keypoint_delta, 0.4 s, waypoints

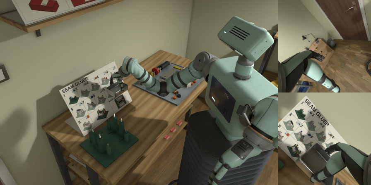R -131 768 1057, 0 100 -1, -77 1 64, 75, tips 13 -5 104, 18 83 105, 3 83 105. L 221 517 328, 0 100 0, 84 0 55, 81, tips 13 10 103, 18 -89 104, 3 -90 105. Base. Camera 992, 0 61 79, 100 0 0

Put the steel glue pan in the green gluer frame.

R466486405487500510510499492t500518501i500487502m500494500 L500500500501500499501500499 B500500500
